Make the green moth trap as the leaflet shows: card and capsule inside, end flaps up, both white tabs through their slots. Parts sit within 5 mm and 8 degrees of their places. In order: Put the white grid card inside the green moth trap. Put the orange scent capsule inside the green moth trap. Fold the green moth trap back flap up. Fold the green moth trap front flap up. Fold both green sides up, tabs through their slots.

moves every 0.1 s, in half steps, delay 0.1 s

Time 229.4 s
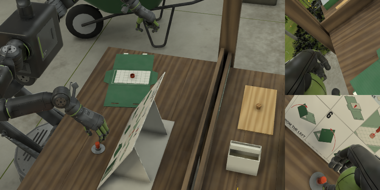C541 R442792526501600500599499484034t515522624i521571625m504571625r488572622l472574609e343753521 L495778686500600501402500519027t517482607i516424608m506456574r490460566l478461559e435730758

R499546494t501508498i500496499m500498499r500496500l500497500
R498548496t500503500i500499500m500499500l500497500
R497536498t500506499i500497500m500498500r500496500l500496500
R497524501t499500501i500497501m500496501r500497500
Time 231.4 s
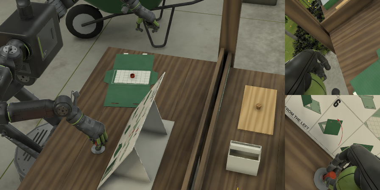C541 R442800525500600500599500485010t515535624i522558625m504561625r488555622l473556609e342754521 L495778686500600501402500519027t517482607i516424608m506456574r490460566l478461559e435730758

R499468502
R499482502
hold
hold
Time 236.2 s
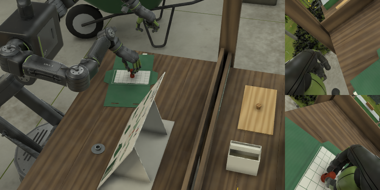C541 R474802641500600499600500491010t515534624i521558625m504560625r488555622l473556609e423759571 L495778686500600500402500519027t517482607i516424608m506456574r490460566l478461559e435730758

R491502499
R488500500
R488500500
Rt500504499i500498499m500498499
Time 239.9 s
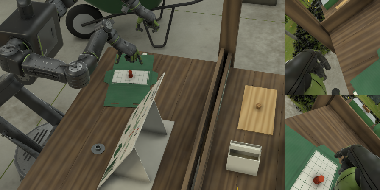C541 R472791641500600500600500491072t515487623i515606623m506544574r490540567l478539560e423754571 L495778686500600500402500519027t517482607i516424608m506456574r490460566l478461559e435730758

hold
R496498499t500505502i500492502 L498498496
R483500503501500498500t500515501i500482498 L498508484497498501500
R470504506501500496500t500516501i500483497 L497518472494496501500
R464508508501500496500t500512500i500487490 L497522465496496502500
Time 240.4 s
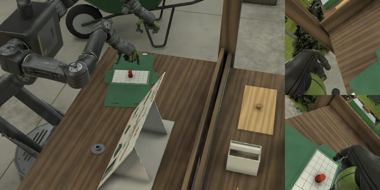C541 R468792642502600500600498491050t515500624i515587622m506544574r490540567l478539560e423754571 L495781682499600498401499517027t517482607i516424608m506456574r490460566l478461559e436730756

R463508509501500496500t500505500i501488484 L498524463496496502500
R465508510499502494500i501491487 L498524463494496501500
R464508512499500494500t500499497i500497493 L497524465494498501500
R464508512501500496500t500505494i500499499 L497524465496498502500
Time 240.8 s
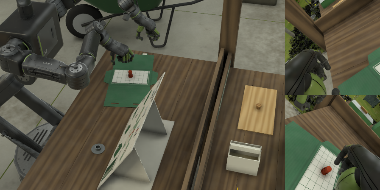C541 R461794645506600499599494491041t515504624i516577608m506544574r490540567l478539560e423755571 L495787674498600494401498515027t517482607i516424608m506456574r490460566l478461559e441731751

R462508511501500496500t501511486e503496507 L498524463495496504500
R463508509501500496500t501511484i500499500e505482508 L498524463494496501500e519504472
R463508509499500494500t500508492i500498499e505484510 L497524465494496501500e517504473
R465508510t499505503i501492498m500500498r500500498l501501498e506482513 L497522465494496501500e517506473
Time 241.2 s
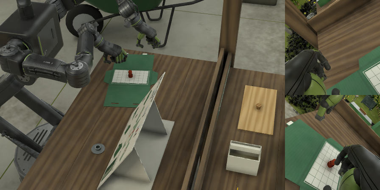C541 R454796647509600499599491490029t516516609i516576608m506544574r490540567l478539560e424753573 L495792667496600491401497512027t517482607i516424608m506456574r490460566l478461559e445732745

R465512510499502497500t500500499i500501500m499500500r499500500l501500500e505478515 L499524466496496502500e519508472
R467514510501502496500t499501498i500498500m500500499r500500499e505486515 L499528466496498502500e517510473
R474516507501500496500t500499494i499504501m500500501r500500501l500500501 L497528467496498502500
R480516506 L496528473496498502500
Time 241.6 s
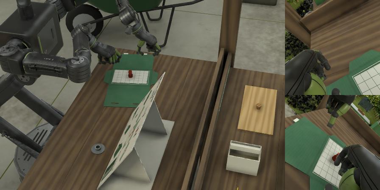C541 R448800649512599499599488489026t515518609i516574607m506544573r490540566l479539559e425751576 L495799660494599488401495510027t517482607i516424608m506456574r490460566l478461559e449734739

R483516503 L499524480497498501500
R487520501498500499500 L499524487
R493522500 L498524492498498499500
R496520499 L496524495
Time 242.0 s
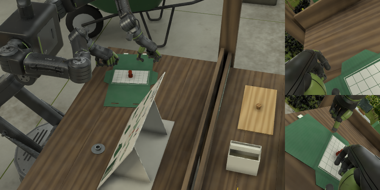C541 R446804650513599499599487490027t516517607i516576608m506544574r490540566l479539560e425753578 L495805656494599486401495509027t517482607i516424608m506456574r490460566l478461559e451737736

R498520499 L497524498500500500500
R498522499 L497526498
R497520501 L498524499
R497512501 L498516499
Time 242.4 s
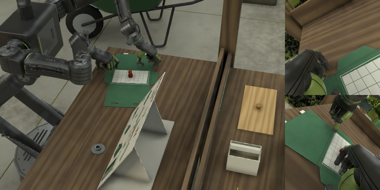C541 R446810650513599499599487490027t516517607i516576608m506544574r490540566l479539560e425756578 L495811656494599486401495509027t517482607i516424608m506456574r490460566l478461559e452740736

hold
hold
hold
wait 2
L498496496e501492496
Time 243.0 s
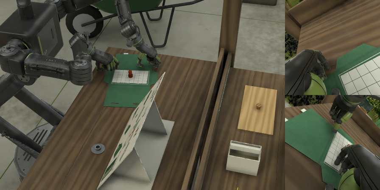C541 R446810650513599499599487490027t516517607i516576608m506544574r490540566l479539560e425756578 L495811656494599486401495509027t517482607i516424608m506456574r490460566l478461559e452741735

hold
hold
L498498499
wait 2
R499508497 L498506499
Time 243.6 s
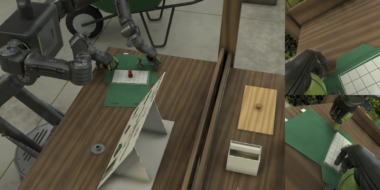C541 R446810650513599499599487490027t516517607i516576608m506544574r490540566l479539560e425756578 L495811656494599486401495509027t517482607i516424608m506456574r490460566l478461559e452740735

R501520498501502498500 L497514501
R501520498 L497516501
R498514499 L497512501
R498508499 L497506501
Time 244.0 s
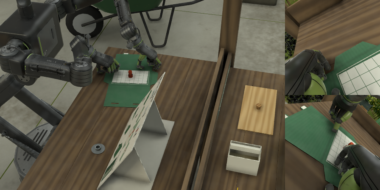C541 R446814650514599499598486489027t515518607i516576608m506544574r490540566l479539560e425758578 L495814656494599486400495509027t517482606i516424608m506456574r490460566l478461559e453742735

Lt499500500
L498504499t499501500
hold
hold
R507504497 L493504500
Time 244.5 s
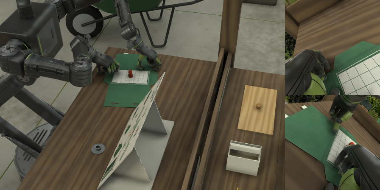C541 R446814650513599499599487489027t515518606i516576608m506544574r490540566l479539560e425758578 L495814656494599486400495509027t516482606i516424607m506456574r490460566l478461559e453742735

R512504496 L488506500t499501500
R515504495 L486506500
R512502496 L484506502t500503501
R509500497 L487506501t500504501
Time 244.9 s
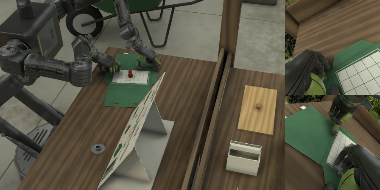C541 R448813650513599499599487489029t515516607i516576608m506544574r490540566l479539560e425758578 L493814656494599486400496509026t516481606i516423608m506456574r490460566l478461559e452742735

R509496497501500498500t501501499 Lt500504501
R508492495 Lt500505501i500502500
R507490497t501503498 Li500503500
R506486499 Lt500501500i500502500
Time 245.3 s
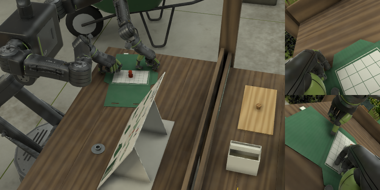C541 R449813650513599499599487490030t516515608i516576608m506544574r490540566l479539560e425757577 L493814656494599486400496509028t516482607i516422608m506456574r490460566l478461559e452742735

R506486499t501504498 Lt500497499i500504499m500500498r500500498l501500499
R506488499 Lm500500497r500500497l501500497
Rt500501500 Lm500500497
Rt499499500 Lm500500497r500500497l500500497
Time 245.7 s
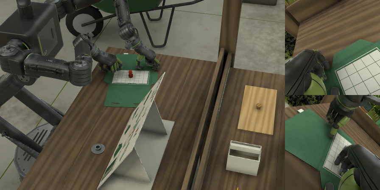C541 R450811650513599499599487489026t517519606i516576608m506544574r490540566l479539560e425756577 L493815656495599486400496509026t516480606i516422607m506456571r490460563l479461557e452742735

L491506499502502501500m500500497r500500497l500499498
R494502498 L494506498m500500497l500499498
R494506498t500499500 L496506499m500500497r500499498l500499498
R490506501 L501506498m500500497r500499498
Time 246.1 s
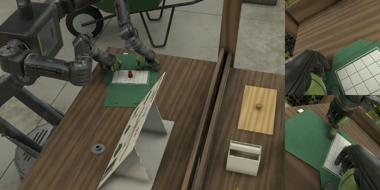C541 R450812650513599499599487489027t516518606i516576608m506544574r490540566l479539560e425756577 L493815656494599486401496509025t516480606i516423607m506456568r490460561l479460555e452742735

R486504500 L506506499i500502500
R483502501 L506504499t500499500i500502500r500499499
R484500499 L506504499m500500501r500499500
R488502500 Lt500501501m500500502r500500501l500500501
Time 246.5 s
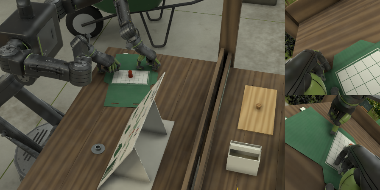C541 R446812650513599500599487489027t516518606i516576608m506544574r490540566l479539560e425757578 L494815656494599486401495510024t516480606i516426607m506456566r490459559l478460554e453742735

Lt499503501i499498501m500501507r500501507l500501506
R497504501e499512502 Lt499504501i500497501m500500506
R500508500 Lm500500505
R507506497 L493506500t500503501
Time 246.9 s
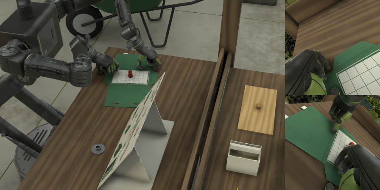C541 R446814650513599500599487489027t516518606i516576608m506544574r490540566l479539560e425759578 L495814656494599486401495509026t516482606i516424607m506457573r490460566l478461559e453742735

R512504496 L487506501t500503501
R515502495 L486506500t500504501m500500501
R513500494 L486506500
R509496497499500494500 Lt499506500i499500500
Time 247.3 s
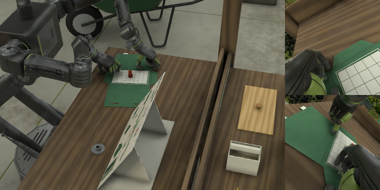C541 R448813650512599500599488489028t516516607i516576608m506544574r490540566l479539560e425758577 L493814656494599486401495509026t516481606i516423608m506457574r490460566l478461560e452742735

R508492495499500490500t500501500 Lt499506501
R507488497499500487500
R504484498499500487500t500503499 Li500502500
R506484499499502490500 Lt500505500
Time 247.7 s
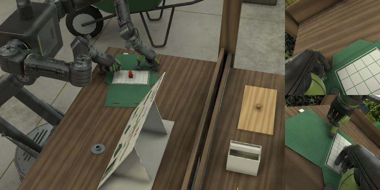C541 R449812650520598499597480490030t516515608i516576608m506544574r490540566l479539560e425757578 L493814656494599486401495509028t516482607i516422608m506457574r490460566l478461560e452742735

R508486498t500504498
R511486498499500502500
R515484495500500507500t500504497
R519484496502502508500t500505497 Li500504499
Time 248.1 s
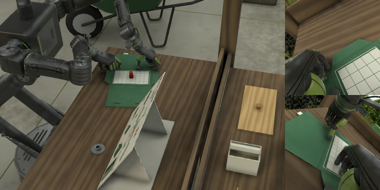C541 R451809650519598498598481490027t516518606i516576608m506544574r490540566l479539560e425756578 L493814656494599486401495509030t516484607i516422608m506457574r490460566l478461560e452742735

R514490497502500508500t500500499 Lt500503499
R513492499503500507500t500498501
R514494497501500506500 L493508500t500502499i500504499
R517496497 L494508498t500501499
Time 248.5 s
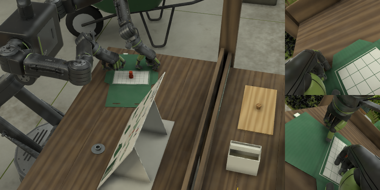C541 R455808649513599499599487490027t516518606i516576608m506544574r490540566l479539560e425754576 L493814656494599486401495509030t516485607i516423608m506457574r490460566l478461560e452742735

R518498498 L497508498
R517500497499500497500
R517504497500500493500 L498508499t500500499
R515508495499500490500
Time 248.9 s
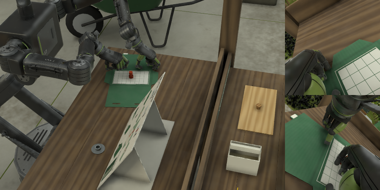C541 R458808649515599499598485490027t516518607i516576608m506544574r490540566l479539560e425754576 L494814656494599486401495509030t516485607i516423608m506457574r490460566l478461560e452742735

R514512497499500490500 Lt500499498i500504499
R510514499 L498508499
R506514499
R501508498 Lt500500499
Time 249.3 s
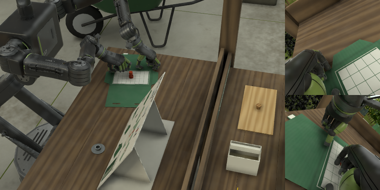C541 R461812649519598498598481490027t516518607i516576608m506544574r490540566l479539560e425756576 L494814656494599486401495509027t517483606i516424607m506457574r490460566l478461560e452742735

L498506499
Li500503500
Lt499501499
hold
Rt500499500 L497506498
Li500502500
hold
R491488499 L498504499i500501500
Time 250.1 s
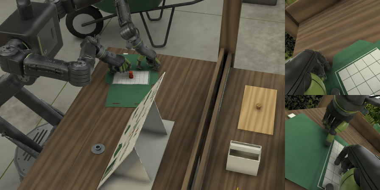C541 R461812649519598499598481490027t516517606i516576608m506544574r490540566l479539560e425756576 L494814656494599486401495509027t516483606i516425607m506457574r490460566l478461560e452742735

R484474499501500503500 L501502498
R476468501501500506500 L504492498
R469472499502500508500 L505482496t500497500
R473480475505500508500 L511472476503500499500t501495500e508480469
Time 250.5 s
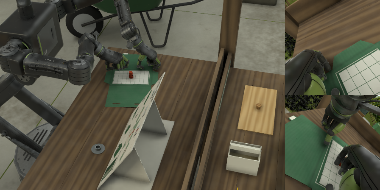C541 R457807649515599499598485489028t516517607i516576608m506544574r490540566l479539560e425753575 L495813656494599487401495509026t516482606i516426607m506457574r490460566l478461560e453741735

R480490446510500507500 L519466453508500503500i500499500
R485496428513500506500 L521474435511502505500
R488500427513498506500 L518486428511502505500t500498500
R488504437511498505500 L518498433511500505500
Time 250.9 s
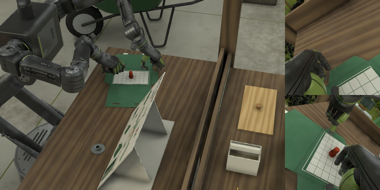C541 R453806634510599509599491489028t516517607i516576608m506544574r490540566l479539560e417753558 L500808642490599495401490510021t517477606i516425607m506457574r490460566l478461560e456738719

R489510447509498504500 L517500437509500504500t499501500i500503500
R491520458508500503500 L512508446508500503500t501493498i502512497m500500497r500500498l501500498
R494526470505500503500 L508516458508500503500t501497500i501505500m500499500r499500500l501500500e502510439
R495520482 L504512476i501504501m500500501
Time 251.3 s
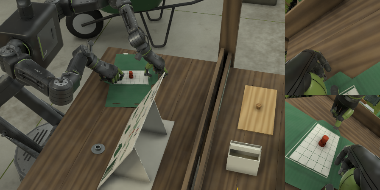C541 R451810626508599514599494489028t516517607i516576608m506544574r490540566l479539560e408756547 L503811632487599501401487509013t517473605i518433606m506456573r490460565l479461559e458740703

Lr500500501l500500501
Lt500500501i500502501
Lt500497499i501506498m500500499r500500499l500500499
Lt500499500i500501500r500501500l501500500
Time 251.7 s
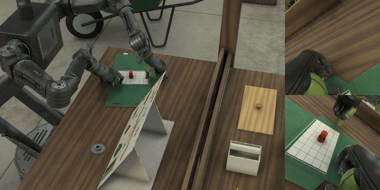C541 R451811625507599514599494489028t516517607i516576608m506544574r490540566l479539560e408757546 L503811631487599501401487509011t517472606i518436607m506457574r490460566l479461559e458740702

Lr500500501l501500500
R499498502 L499498502r500500501l500500501
R501498503 Li499499500m500500501
hold
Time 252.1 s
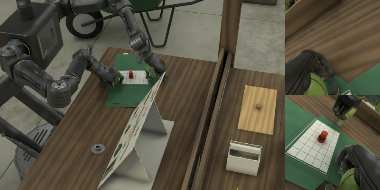C541 R451811625507599514599494489028t516517607i516576608m506544574r490540566l479539560e408757547 L503811631487599501401487509012t517472606i518434608m506456574r490460566l479461560e458740702

L499498502
hold
hold
R501508498500498500500 L501508506500498500500
R505518496500496500500 L505518508501496498500
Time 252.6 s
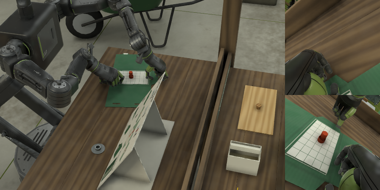C541 R452812625507599514599494490028t516517607i516576608m506544574r490540566l479539560e408757547 L504812631487599501401487508012t517472606i517434608m506457575r490460566l478461560e458741702

R504518498500496500500 L504518505
R503514499 L497512501
R506508499 L487508501
R513508499 L479506503i500499501
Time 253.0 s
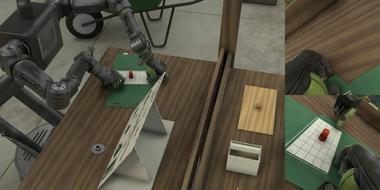C541 R453814625507599514600494492028t516517607i516576608m506544574r490540566l479539560e407758546 L503814632488599501401488507012t517472606i517434607m506457575r490460566l478461560e458742702

R516508498t500501500 L479506503
R512508500 L484504502i500500502
R508508498 L487502501
R508508498 L489500502i500503501
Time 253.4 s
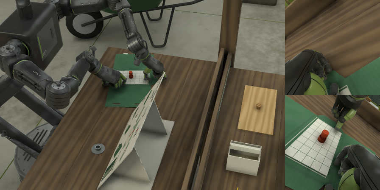C541 R454814625506599514600495492029t517516607i516576608m506544574r490540566l479539560e407758546 L501814632489599501401489507014t517472606i517430609m506456575r490460566l478461560e458741703

Rt499502499 L492498502i500505500
L493496500i500506499
Rt499503499 L493496500i501508498
Rt499503499 Li501509497
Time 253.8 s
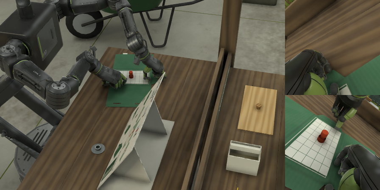C541 R455814625506599514600495492029t516516607i516576608m506544574r490540566l479539560e407758546 L501813633488599501401488507015t517473606i516428610m506456575r490460566l478461560e458741704

L492498497i502510496
Li502511496
Rt499504499 Li502512495
L491496496i502512495
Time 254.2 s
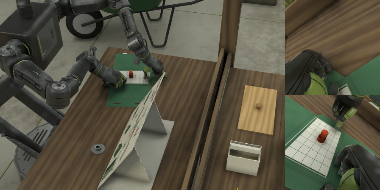C541 R455814625506599514600495492029t516516607i516576608m506544574r490540566l479539560e407758546 L501813633488599501401488507015t517473606i516429610m506456575r490460566l478461560e458741704

L491494496i502513494
Ri500501500 L489492495
L488492497i503514493
Rt499505498
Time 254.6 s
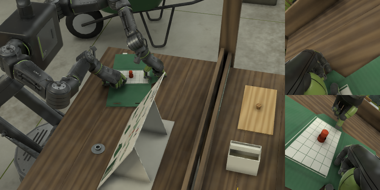C541 R455814625506599514600495492029t516516607i516576607m506544574r490540566l479539560e407758546 L501811633488599501401488506014t517472606i517429609m506456575r490460566l478461560e458740704

Li503515493
hold
Li502516493
Ri500500501
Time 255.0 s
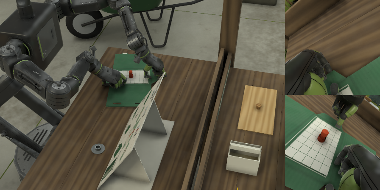C541 R454814625506599514600495492028t516517606i516577607m506544574r490540566l479539560e407758546 L501811633488599501401488506014t517472606i517431608m506456575r490460566l478461560e458740704

Li503516492
Li503516492
Li503516492
hold
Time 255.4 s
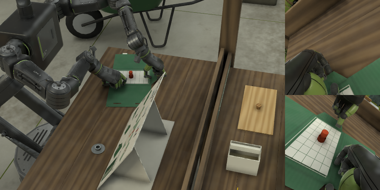C541 R454814625506599514600495492028t516517606i516577608m506544574r490540566l479539560e407758546 L501811633488599501401488506012t517472606i518435605m506457575r490460566l478461560e458740704

Li502512495
Rt499505499 Li501510498
L487508494i501506500
hold
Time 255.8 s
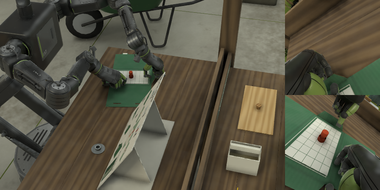C541 R454814625506599514600495492028t516517606i516577608m506544574r490540566l479539560e407758546 L501810633488599501401488506007t517472606i520443601m506457575r490460566l478461560e458739704

Li499500503
Li499498505
L491512496i498496506
R507508497i500499500 L493516496i498495507
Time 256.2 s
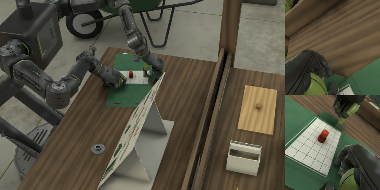C541 R454814625506599514600495492028t516517607i516577608m506544574r490540566l479539560e407758546 L501810633488599500401488506009t517472606i519441603m506456575r490460566l478461560e458739704

R504508498 L498520496i498494507
R493506500t499503499 L510508499i499494503
R487506501 L514506500i499494502
R487506501t499501500 L516504501i499494501e499498490
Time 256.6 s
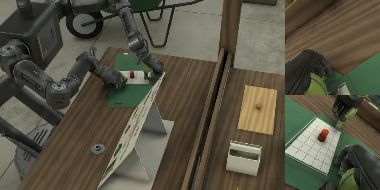C541 R454814625508599514599494492023t515522605i516577607m506544574r490540566l479539560e407758546 L503813632487599501401487507011t517472606i518436608m506456575r490460566l478461560e458741703

R487506501t500499500i500499501 L513502499e499498490
Rt500498501 L507502500i499495501
Rt500496501 L502504501i500499499
L499506502
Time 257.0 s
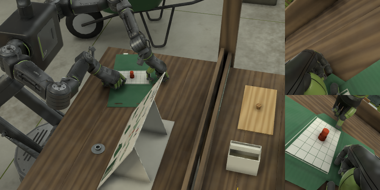C541 R454814625508599514599493492024t515521605i516577608m506544574r490540566l479539560e407759546 L504814632488599501401488507013t517472606i517433608m506456575r490460566l478461560e458741702

Rt501495501 L497508501
Rt501495501 L497508501
Rt501495501
R494506501500500500500t501495501i500499500
hold
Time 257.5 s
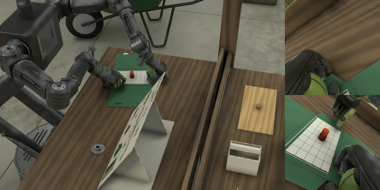C541 R454814625508599514599493492026t516518606i516576608m506544574r490540566l479539560e407758546 L505814632488599501401488507013t517473606i517434607m506456575r490460566l478461560e458742702

Li499499502
R497508501t501495501 L494506501501500503500
R507506500500498500500t501495500i500501499 L491504506501498503500
R514506500500496500500i500501500 L487504508501496503500i499499502
R510508499t500498500 L486504507i499499502
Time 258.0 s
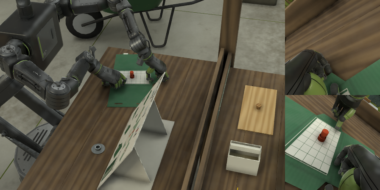C541 R455814625507599514600494493030t517515607i516576607m506544574r490540566l479539560e407758546 L504814632488599500401488506013t517473606i517433607m506456575r490460566l478461560e458741702

R506508499 L485502505
R503508499498500499500t499500499 L488498504501500506500
Rt499501499 L493494503501500510500i500501501
L497492501500500514500
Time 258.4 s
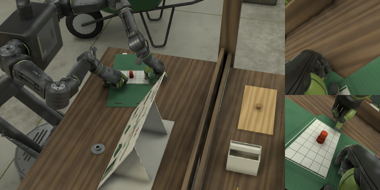C541 R456814625507599514600494494031t517514607i516577608m506544574r490540566l479539560e407758546 L502813633483599501402483505014t517473606i517430610m506456575r490460566l478461560e458741703

Rt498502499 L497490501501500513500i500503500
Rt498503499 L494488501500500507500i501504499
L491486499i501505498
Rt498503499 L490486501501500496500
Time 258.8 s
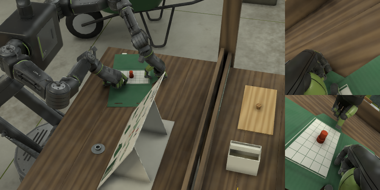C541 R456814625507599514600494494030t516515607i516577608m506544574r490540566l479539560e407758546 L501811633479598501402479505014t517473606i517431610m506456575r490460566l478461560e458741703

Rt498503499 L488488500500500493500i501505498
L484488499498500492500i501505498
Rt499503499 L481490500500500493500i501506498
L481492500i501506498
